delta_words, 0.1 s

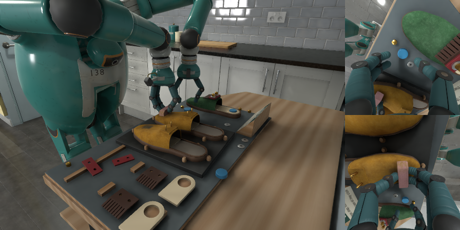R -25 311 711, 8 100 -3, -84 8 54, 16, tips 0 -16 144, 12 18 146, -12 17 146. L 61 326 843, -1 100 0, 100 1 -8, 50, tips 0 34 145, 12 -33 146, -12 -33 146. Base. Camera 1192, 0 43 90, 100 0 0

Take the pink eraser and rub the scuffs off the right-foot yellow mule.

R right 3 down 2 near 4 tipaway 0 close 15t500520491i500481493m500480492 L right 0 open 1t500500500i500500500m500500500 B500500500
